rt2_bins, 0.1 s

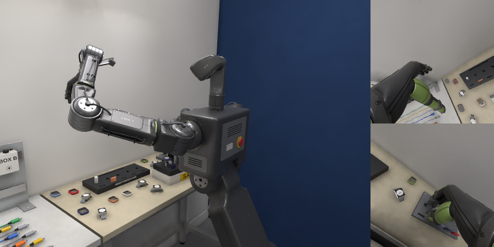R 531 -330 132, -1 -1 -100, 100 -2 -1, 16, tips 16 31 124, 24 62 125, 6 62 125, -10 40 66, -21 39 59. L 498 289 462, 0 0 -100, -100 0 0, 96, tips 15 12 123, 21 -106 124, 4 -106 125, -13 -107 122, -28 -104 102. Base. Camera -532 947 657, 58 -78 -23, -80 -60 3

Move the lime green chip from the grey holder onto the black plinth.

0 128 114 122 128 128 128 212 128 128 128 128 128 128 128 128 128 128 128 128 128 128 128 128 128 128 128 128 128 0 128 128 128 128 128 128 128 128 128 128 128 128 128 128 128 128 128 128
